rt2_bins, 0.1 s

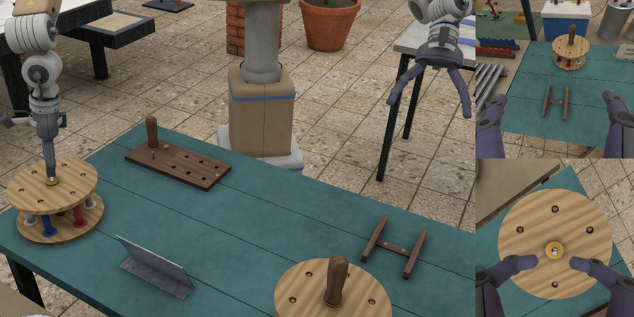R 398 -539 144, 6 -14 -99, -96 -29 -1, 38, tips 0 -29 131, 0 26 131. L 493 268 308, 69 -37 -62, -47 -88 0, 126, tips 0 74 146, 0 -74 147. Base. Camera 1320 -217 776, -82 9 -57, 11 99 0

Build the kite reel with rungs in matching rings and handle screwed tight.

0 128 128 130 128 128 128 162 128 128 128 128 128 128 128 128 128 128 128 128 0 128 128 128 128 128 128 128 128 128
